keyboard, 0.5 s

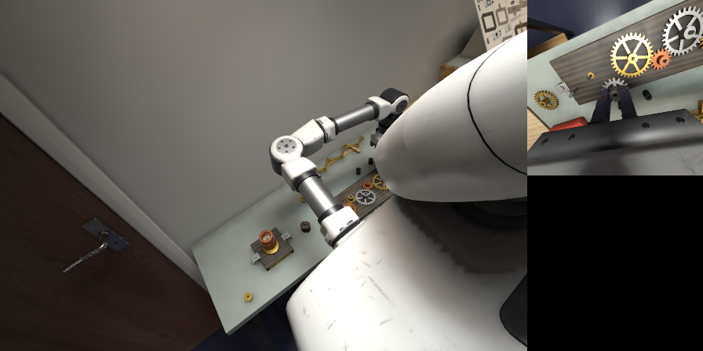R 280 659 658, 0 100 -1, -92 0 -40, 17. Base. Camera 746, -18 68 71, 97 26 0

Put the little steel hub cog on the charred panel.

> d2 f9 w1 x17
